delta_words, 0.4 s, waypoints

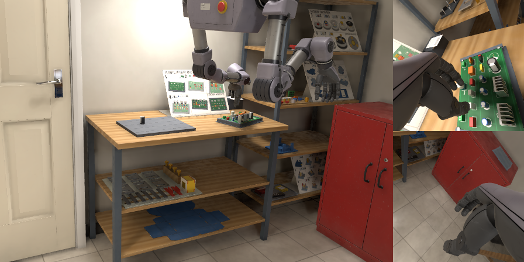R 542 281 1610, -11 98 -18, 69 21 69, 60, tips 15 9 125, 24 84 126, 5 84 125, -14 85 122, -36 84 110. L 255 448 2209, -5 100 0, -25 -1 -97, 33, tips 15 -23 125, 23 -71 126, 5 -71 125, -11 -40 66, -27 -38 60. Base. Camera 564, 2 27 96, 100 -6 0

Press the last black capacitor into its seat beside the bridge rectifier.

R left 1 away 1 tipaway 0 open 1t500500500i500500500m500499500r500501500l500500500 L left 155 down 30 near 39 tipnear 13 cw 20 tipleft 14 open 1t500500500i500500500m500500500r500500500l500500500 B500500500
